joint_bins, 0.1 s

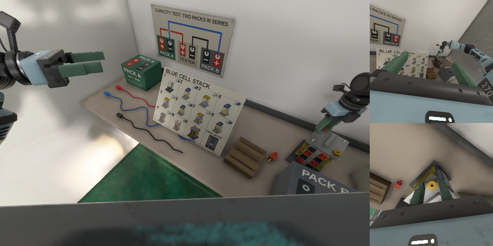R joints 106 62 -123 61 107 -68 170, 477 -588 149, 1 0 -100, 8 -100 0, 34. L joints 44 46 -10 113 -66 58 -23, 456 192 455, 32 -94 -7, -92 -33 23, 110. Torso joints 513. Base. Camera 97 -3 635, 66 -2 -76, -4 -100 0

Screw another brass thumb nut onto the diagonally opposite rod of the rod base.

126 129 132 127 126 126 98 78 128 128 128 128 128 128 128 255 128 128 128 128
